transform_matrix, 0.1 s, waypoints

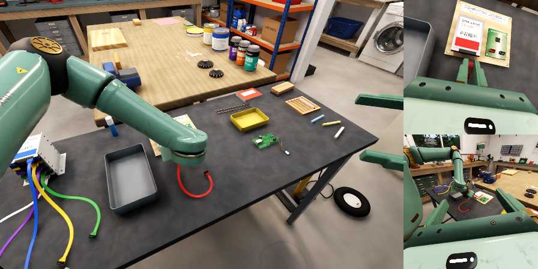R 471 -155 286, 3 100 -7, 97 -1 25, 110. L 507 244 38, 49 46 -74, 70 -71 2, 13. Camera 155 28 490, 68 25 -69, 34 -94 0
right matrix: -0.253 0.967 0.025 0.471 0.073 -0.007 0.997 -0.155 0.965 0.254 -0.069 0.286; gripper: 0.110
left matrix: 0.515 0.702 0.492 0.507 0.528 -0.712 0.463 0.244 0.675 0.022 -0.737 0.038; gripper: 0.013

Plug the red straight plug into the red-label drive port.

right matrix: -0.253 0.967 0.025 0.471 0.073 -0.007 0.997 -0.155 0.965 0.254 -0.069 0.285
left matrix: 0.513 0.703 0.493 0.512 0.527 -0.711 0.466 0.250 0.678 0.021 -0.735 0.037; gripper: 0.000
